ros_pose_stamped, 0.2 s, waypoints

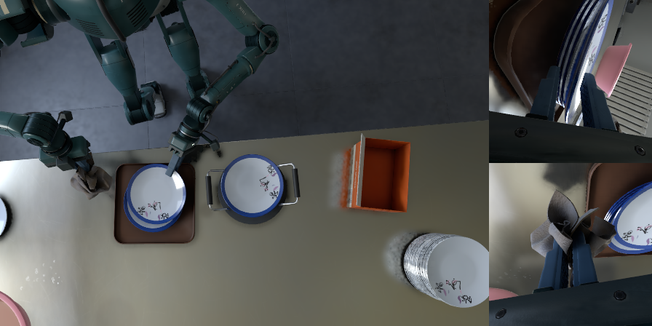R 461 -210 961, 31 -3 -95, 7 100 -1, 7. L 524 6 850, 64 -66 -40, 27 -29 92, 24. Base. Camera 716 199 2000, -13 2 -99, 29 96 -2
right_pose: {position: {x: 0.4614, y: -0.2099, z: 0.9609}, orientation: {x: 0.036, y: 0.987, z: -0.011, w: 0.155}}
right_gripper: {position: 0.0070}
left_pose: {position: {x: 0.5238, y: 0.0065, z: 0.8497}, orientation: {x: 0.777, y: 0.312, z: 0.207, w: 0.507}}
left_gripper: {position: 0.0237}
base: {forward: 0.0000, left: 0.0000, turn_left: 0.000}

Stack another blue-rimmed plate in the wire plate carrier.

right_gripper: {position: 0.0060}
left_pose: {position: {x: 0.5238, y: 0.0065, z: 0.8498}, orientation: {x: 0.778, y: 0.313, z: 0.204, w: 0.505}}
left_gripper: {position: 0.0000}
base: {forward: 0.0000, left: 0.0002, turn_left: 0.000}
